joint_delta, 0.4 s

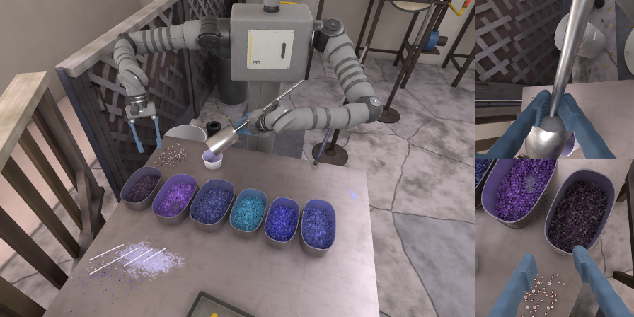R joints -30 80 28 122 103 -83 -149, 445 -447 147, 38 14 -91, 34 -94 0, 50. L joints 67 21 -79 101 -87 82 15, 331 -111 158, -57 -57 -60, 25 58 -78, 13. Camera 1236 -92 874, -71 -2 -70, -3 100 1

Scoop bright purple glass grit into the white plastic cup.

R500499501500500500499500 L516454506423548549574488
